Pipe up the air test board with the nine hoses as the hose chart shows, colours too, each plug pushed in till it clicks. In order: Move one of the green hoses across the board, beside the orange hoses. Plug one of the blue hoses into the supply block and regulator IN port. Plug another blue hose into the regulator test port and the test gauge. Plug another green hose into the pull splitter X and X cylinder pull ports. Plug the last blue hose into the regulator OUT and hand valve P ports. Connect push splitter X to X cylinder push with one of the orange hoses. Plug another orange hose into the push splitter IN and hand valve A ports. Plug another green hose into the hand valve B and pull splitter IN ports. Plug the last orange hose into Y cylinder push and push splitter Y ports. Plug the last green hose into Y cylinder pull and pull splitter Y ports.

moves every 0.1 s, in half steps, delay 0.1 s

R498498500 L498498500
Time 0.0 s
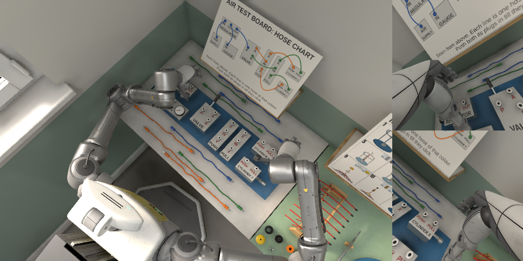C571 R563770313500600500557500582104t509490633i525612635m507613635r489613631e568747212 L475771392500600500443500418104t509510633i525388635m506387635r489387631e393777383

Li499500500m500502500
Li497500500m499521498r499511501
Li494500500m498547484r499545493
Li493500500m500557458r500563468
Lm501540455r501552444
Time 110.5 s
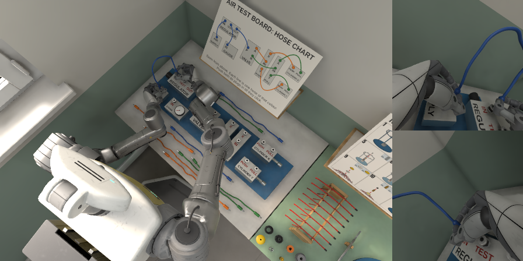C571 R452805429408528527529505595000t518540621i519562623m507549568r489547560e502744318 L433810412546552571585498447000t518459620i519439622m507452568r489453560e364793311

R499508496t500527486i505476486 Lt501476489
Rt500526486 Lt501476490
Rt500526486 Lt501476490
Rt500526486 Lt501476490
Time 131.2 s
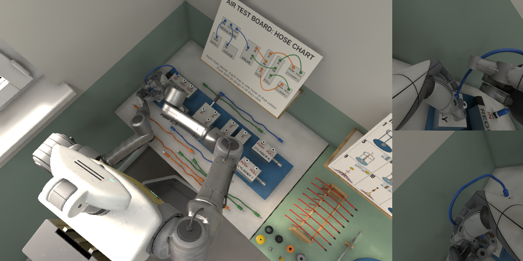C571 R418791408410542509522527594000t518542622i520556624m507549568r489547560e511752309 L425812409560537571580483442012t516469622i518429624m506453580r489456571e356792297

R519484498510500500500t501512495
R513488498t501512495
R508494500504500501500t501512495
R502496498t501512496
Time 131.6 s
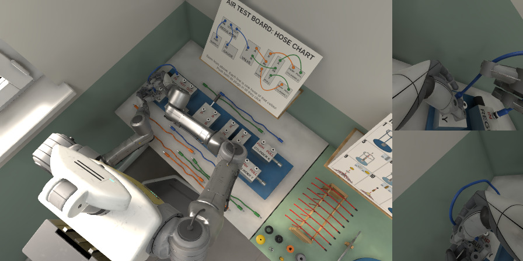C571 R423788408410542512523520595000t518541623i520555624m507549567r489547560e514754307 L425812409560538571580483442012t516469622i518429624m506453580r489456571e356792297

Rt501512496
Rt501512496
Rt501512495i502491494
Rt501512495
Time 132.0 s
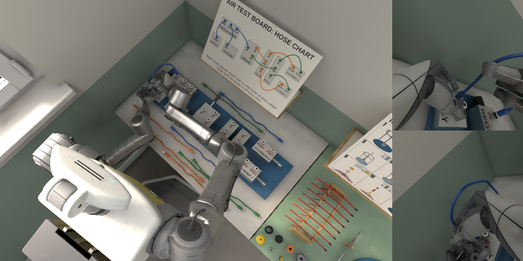C571 R423788408410542513523520595000t518541623i520555624m507549567r489547560e514754306 L425812409560538571580483442012t516469622i518429624m506453580r489456571e356792297

Rt501512496
Rt501512496
Rt501512496 L502496498503500505500t500499500i500502500
Rt501512496 L504496499507500516500t500494499i501506498m500500499r500500498
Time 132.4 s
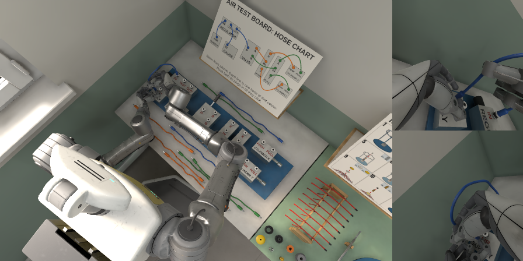C571 R423788408410542513523520595000t518541622i520556624m507549567r489547560e514754306 L425812409560538571580483442012t516469622i518429624m506453580r489456571e356792297

Rt501512496 L506494501508500522500t500498499i500502499m501500500r500501500
Rt501512496 L506494501510500524500t500501500i500500501m500500501
Rt501512496 L506494501507498518500i500498501r500500501
Rt501512496 L504496499504500509500t500501501
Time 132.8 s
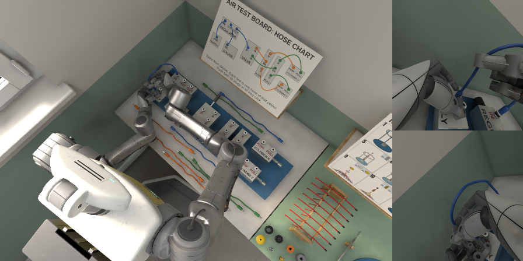C571 R423788408410542513523520595000t518541622i520556624m507549567r489547560e514754306 L426811409554542573581499442009t517467622i518431624m507453580r489457571e358792298

Rt501512496 L502496498502500502500
Rt501512496
Rt501512496
Rt501512496
Rt501512496
Rt501512496 Lt501496500i500503500
Rt501512496 L500496500t501495500i500505500
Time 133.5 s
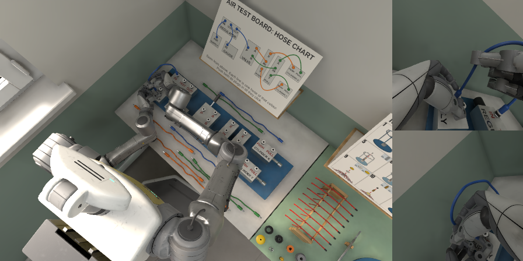C571 R423788408410542513523520595000t518541622i520556624m507549567r489547560e514754306 L426811410552542574581501442009t517467622i518430624m506453580r489457571e358792299

Rt501512496 Lt501495500i500505500
Rt501512496 Lt501495500i500505500
Rt501512496 Lt501495500i501505500
Rt501512496 Lt500499499i500502499
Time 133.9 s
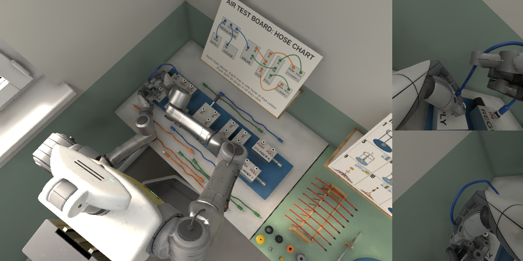C571 R423788408410542513523520595000t518541622i520556624m507549567r489547560e514754306 L426811410552542574581501442002t518462623i518435624m506453580r489457571e358792299

Rt501512496 Lt501490496i502511494m500499498r500500498
Rt501512496 Lt502479490i504521487m500500497r500500497
Rt501512496 Lt503472486i505526483m500500496r500500497
Rt501512496 Lt503474487i505525484m500500497r500500497
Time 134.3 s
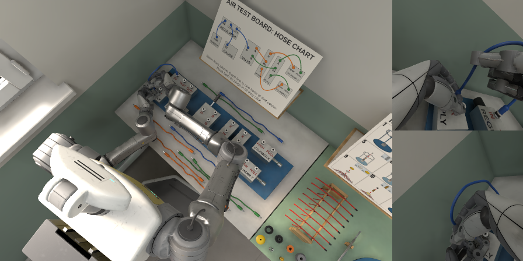C571 R423788408410542513523520595000t518542622i520556624m507549567r489547560e514754306 L426811410552542574581501442000t518460621i519437623m507453578r489457569e358792299

Rt501512496 Lt503474488i505525484m500500497r500500497
Rt501512496 Lt503474488m500500497r500500497
Rt501512496 Lt503474488m500500497r500500497
Rt501512496 Lt503474488m500500497r500499497
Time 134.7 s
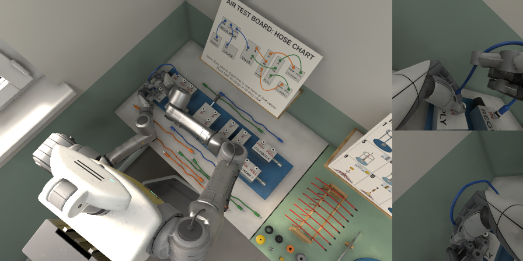C571 R423788408410542513523520595000t518542622i520556624m507549567r489547560e514754306 L426811410552542574581501442000t518459621i519437623m507453573r489457565e358792299

Rt501512496 Lt503474488m500500497r500499497
Rt501512496 Lt503474488m500500497
Rt501512496 Lt503474487m500499497r500499498
Rt501510496i501493495m500500501r500500501 Lt503474487
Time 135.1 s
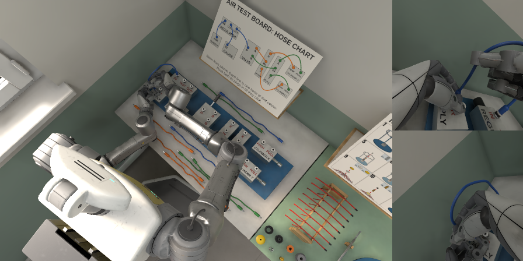C571 R423788408410542513523520595000t518542622i520556624m507549567r489547560e514754306 L426811410552542574581501442000t518459621i519437623m507453569r489455562e358792299

R500498498500498500500t500502498i500501498m500498504r500498504 Lt503474487m500499499r500499499
Rt499493500i499511500m499498510r500497507 Lt503474488r500498499
Rt498490500i498513500m499499506r500499506 Lt503474488
R509496496t498490501i498512501m500500503r500499506 Lt503474488
R525490495500502500500i499505500m500500502r500499505 Lt503474487
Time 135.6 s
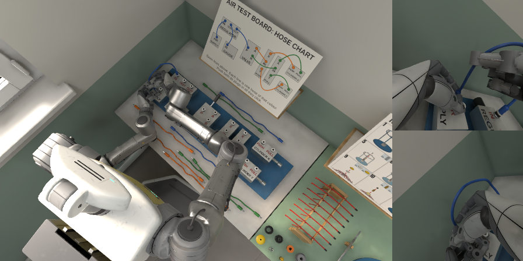C571 R423788408410542512522520596004t517536622i519565623m507547575r489544567e514754307 L426811410552542574581501442000t518459621i519437623m507452568r489453560e358792299

R547486497i500501500r500499503 L503494496t503474487
R565490502t500501500m500500504 L503488496t503474487
R574496508t500501500 L506482499498500500500t503474488
R582504516 L508478502496500499500t503474488e506502511
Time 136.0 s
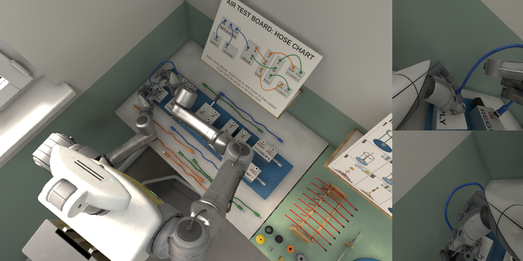C571 R431787409410542513523520595011t516531622i518570623m507547578r489543571e521751306 L426810410553542574581501442000t518459621i519437623m507452568r489453560e359792299

R582510518 L514476503496500499500t503474488
R576516519 L520480504496500499500t503474487
R564518517 L522486504t503474487
R554520515 L520490504498500500500t503474487
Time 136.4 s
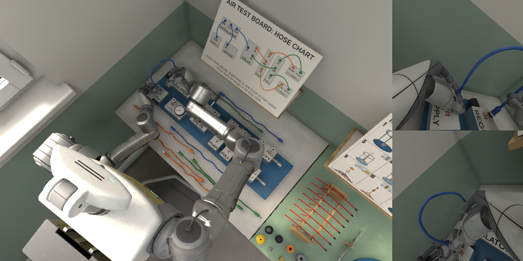C571 R447789413410542513523520595011t517531622i518570623m507547580r489543571e529742307 L429806411553544572581498442000t518459621i519437623m507452568r489453560e361793301

R540520512 L516496503496500499500t503475488
R527522507 L512502500496500499500t503475488
R516518503 L508502500t503474488
R506508499 Lt503474488
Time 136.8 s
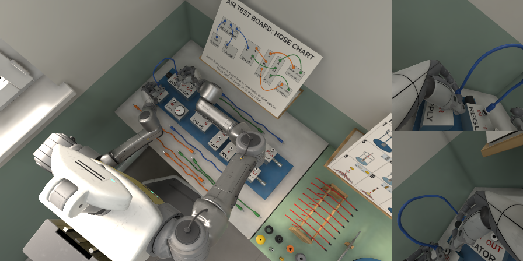C571 R456794416410542512522520595011t517531622i518570623m507547580r489543571e530737310 L433806412553546571581497442000t518459621i519437623m507452568r489453560e364793302

Lt503474488
Lt503474487
Lt503474487
Lt503474487
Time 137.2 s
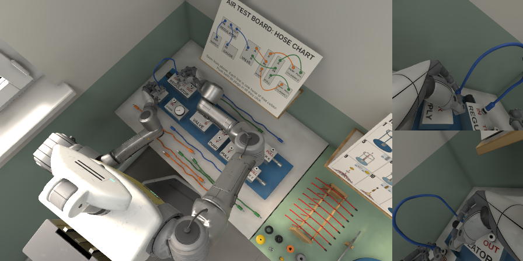C571 R457795416410542513523520595011t517531622i518570623m507547580r489543571e529736310 L433806412553546571581497442000t518459621i519437623m507452568r489453560e365793302

Lt502475488
R499498496 Lt502475488
Lt502474488
Lt502474488
Lt502474487
Lt502474487
L500498498498500500500t502474487
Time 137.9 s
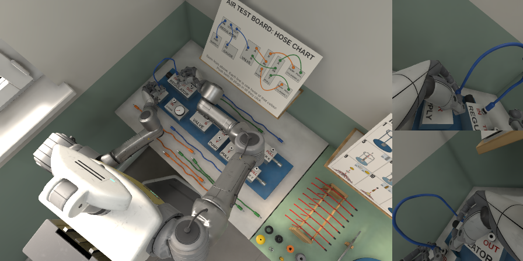C571 R457795416410542512523520595011t517531622i518570623m507547580r489543571e529736310 L433806412553546571581497442000t518459621i519437623m507452568r489453560e365793302

L500502498498500502500t502475488
L500504498498500502500t502475488
L498506498498500502500t502475488
L498506498t502474488
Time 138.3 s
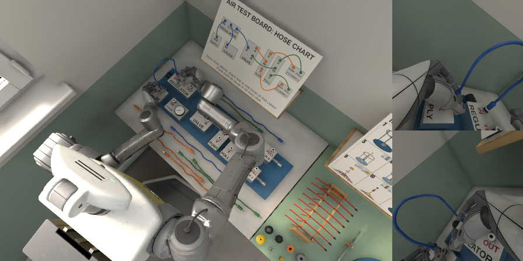C571 R457795416410542513523520595011t517531622i518570623m507547580r489543571e529736310 L433807412553547571581496442000t518459621i519437623m507452568r489453560e365794302

L500508498t502474488
L500508498t502474487
L500506498t502474487
L500508498t502475487
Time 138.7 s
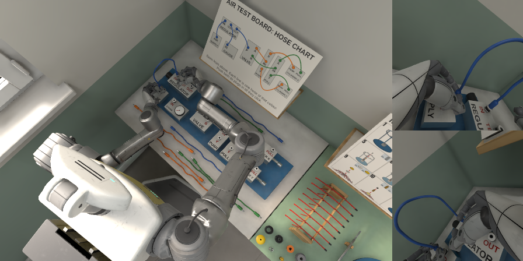C571 R457795416410542513523520595011t517531622i518570623m507547580r489543571e529736310 L433809412553548570581496442000t518459621i519437623m507452568r489453560e365794302

Lt502475488
Lt502475488
Lt502475488
Lt502475488
L501502496t502475488
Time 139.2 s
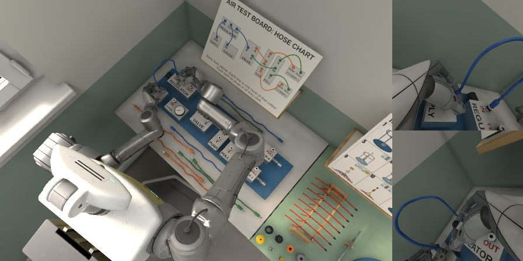C571 R457795416410542512523520595011t517531622i518570623m507547580r489543571e529736310 L433809412553548570581496442000t518459621i519437623m507452568r489453560e365794302

L501508496t502475488
L501514496t502475488
L500518498t502475488
L500520498t502475488e497500507
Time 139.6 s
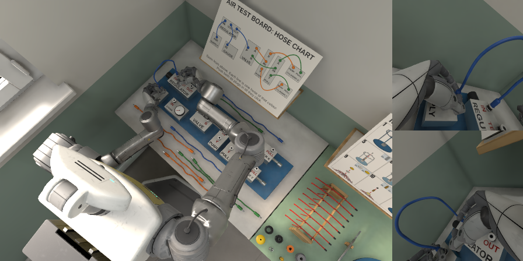C571 R457795416410542513523520595011t517531622i518570623m507547580r489543571e529736310 L433811412553547571581497442000t518459621i519437623m507452568r489453560e365794302

L500516498t502475488
L501514496t502475488
Lt502475488
L501512496t503474488
L501506496t503474488
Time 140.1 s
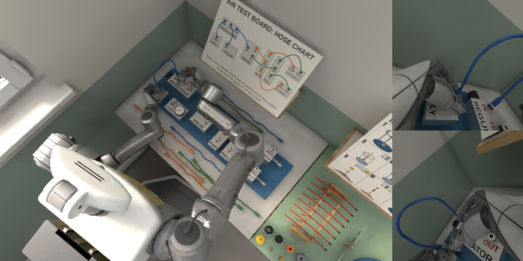C571 R457795416410542513523520595011t517531622i518570623m507547580r489543571e529736310 L433812412553547571581497442000t518459621i519437623m507452568r489453560e365793303

L501502496t503474488
Lt503474487
L501502496t503474487
Lt503474487
Lt503474487
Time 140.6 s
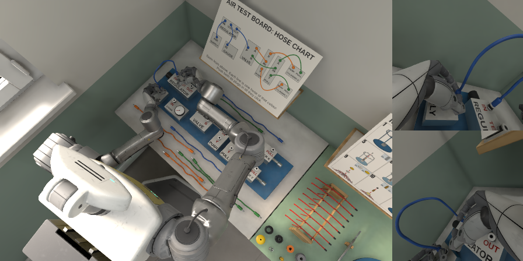C571 R457795416410542512523520595011t517531622i518570623m507547580r489543571e529736310 L433811412553548570581496442000t518459621i519437623m507452568r489453560e365794303

Lt502480491i504520489
R498498498500502500500 Lt500493498i501507497
L501500496500502500500t500501500i500501500
R500498498500500500500 L500500498500500500500i500499500
R500498498502498500500 L500502498500498500500t500501500
hold
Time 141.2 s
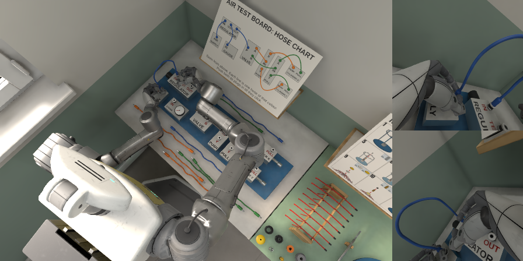C571 R457795416410542513523520595011t517531622i518570623m507547580r489543571e529737310 L433811412553548570581496441001t518461621i519435624m507452568r489453560e364793303

R503498494500500498500 L499498494t500502500i500498500
R514492491497502493500 L492492478501506506500t499508500i499494500m500501504r500502503
R529486485496504487500 L487486461500510512500t498512500i498489499m500501507r500503507
R546484474498506479500 L492478447499514518500t498513500i498487499m500502508r500503507
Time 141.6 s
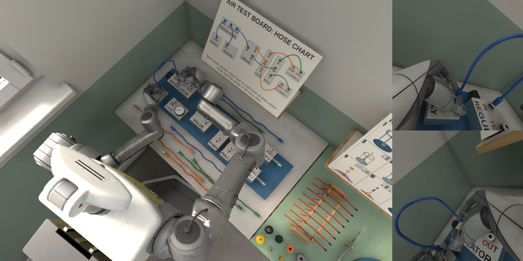C571 R458795416411544513524520595011t517531622i518570623m507547580r489543571e530737309 L432812410553549570581498441006t517464621i518432624m507452569r489453561e364793301

R556486462499506475500e552492461 L507474442500516522500t498512501i499489500m500500507r500501506e474494485
R564490451499508473500e558494452 L523470445499518526500t498511503i499492503m500500505r500500504e485496495
R568490446499510473500 L534468450499520528500m500499503r500500503e499500504
R568494442499510471500 L545468456498520530500e512502511
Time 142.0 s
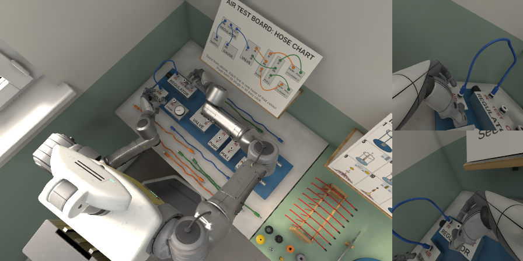C571 R468793411419556516530517594011t517532622i518570623m507547580r489543571e541736301 L432808401552556565575507434026t515478622i517418623m507453578r489456569e358792297

R567496440501510474500 L551468459498520530500e523504517
R565500439501510474500 L556468466496520530500r500500501e526504534
R565502439499512473500 L556468472496520530500e525504552
R564502443497512473500 L557470479496522530500e528502565
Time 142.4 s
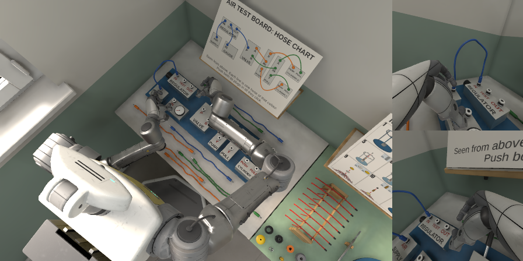C571 R485793398435572523542509590011t517532622i518570623m507547580r489543571e552737288 L443801391546569555559522423033t514483625i516415626m507453580r489456571e361793300

R564504445497512475500 L556472484496522530500e537502560
R561506447495512475500 L557474491497522528500e547502554
R563506449493512474500 L556474497497520528500e553500551
R562508453492512476500 L555476500496520530500e554496555
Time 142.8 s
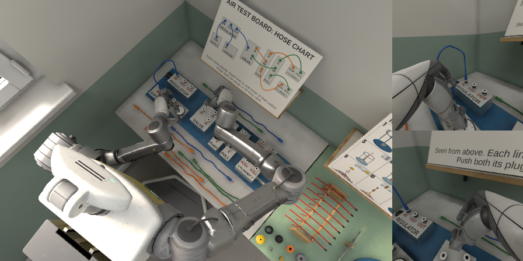C571 R499794387452584527551501586011t517532622i518570623m507547580r489543571e559735279 L455796387538579547541531414033t514483624i516415626m507453580r489456572e368793312

R564510455490512476500 L554480506496522530500e550490569
R563512457488512475500 L553484512495522527500e547486572
R563512461486510477500 L552486516495522527500e544480578
R562514463486510479500 L552490516497522528500e545476572
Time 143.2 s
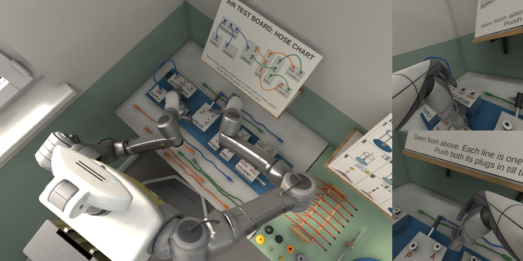C571 R513796377470592526559496581011t517532622i518570623m507547580r489543571e564730273 L466793388527587540521536409033t514483624i516415626m507453580r489456572e379792325

R564514464484510479500 L551494518497522528500
R564516466484508479500 L551498518495522527500
R563516467482508478500 L552500516495522527500
R563516467482506478500e508474502 L554504515497522528500
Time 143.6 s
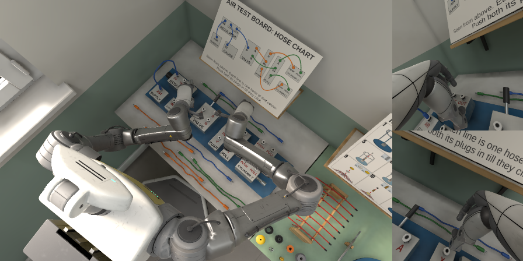C571 R528799370486597518564495577011t517532622i518570623m507547580r489543571e567726271 L476792392514593534499535406033t514483624i516415626m507453580r489456572e388787337

R565516468481506480500e507472503 L554508515497524528500
R565518470481506482500 L553510512495524526500
R565520470479504482500 L553514508495524526500
R563518469479504482500 L556518507497522526500
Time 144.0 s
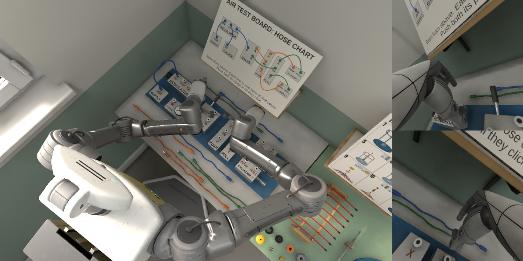C571 R542804363500600505566496575011t517532622i518570623m507547580r489543571e568721270 L487794395500595531477530407033t514483624i516415626m507453580r489456572e399782345

R563520467479504482500e501486506 L556520505497522526500e551468530
R565524468479502482500e500488508 L558524503497524526500
R565524470479500482500e498494510 L556528503495524526500
R563526469479500482500e496500509 L558534503495524526500
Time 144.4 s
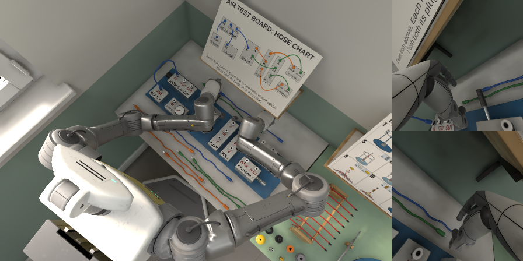C571 R557809356512599490568499574011t517532622i518570623m507547580r489543571e569718270 L499799396485594530457521412033t514483624i516415626m507453580r489456572e409776351

R561528467479502482500e493504513 L560538506497524526500
R557530468479502482500e494506511 L560544508497522524500
R553530470481500480500e491514515 L557548511496520520500
R542530473483500480500 L550550514497518516500
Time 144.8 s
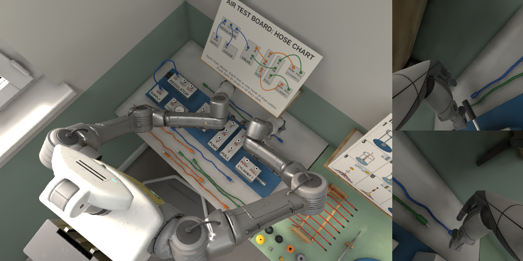C571 R570815349524594476568501573011t517532622i518570623m507547580r489543571e568718272 L511807398472591531441508420033t514483624i516415626m507453580r489456572e422769353

R527528479487500483500 L539548518498514512500
R513522484490500488500 L527542518499510506500
R506516491494500491500 L517532516500506502500
R501508496497500493500 L508518510
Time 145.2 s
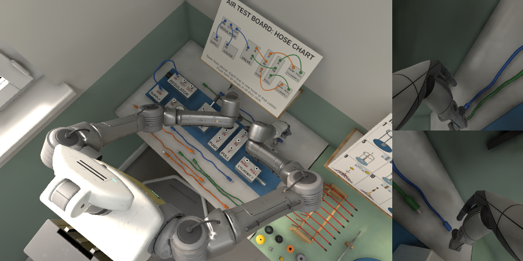C571 R578821344534588467568501573011t517532622i518570623m507547580r489543571e566722274 L520817401465588532433500426033t514483624i516415626m507453580r489456572e434763351

hold
L498498500500500498500
hold
hold
hold
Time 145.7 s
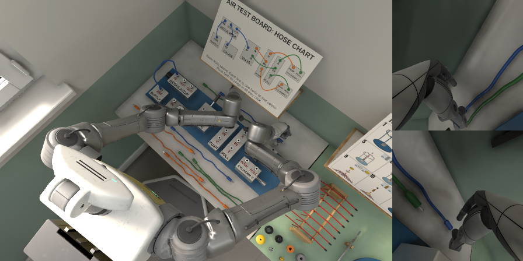C571 R578822344537586466568500573011t517532622i518570623m507547580r489543571e566723275 L522819403465588532432500427033t514483624i516415626m507453580r489456572e436761350

hold
L496500499
R496496501
L496498499
hold
R498498500
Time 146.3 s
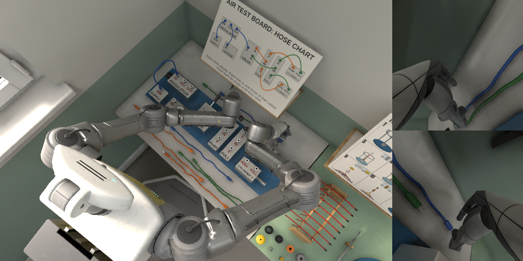C571 R578822344537586466568500573011t517532622i518570623m507547580r489543571e566723275 L522820403465588533432500427033t514483624i516415626m507453580r489456572e436762350

L496498499
R498504500500502500500
R498514502500506500500
R498522502500508500500
R498524502500508500500
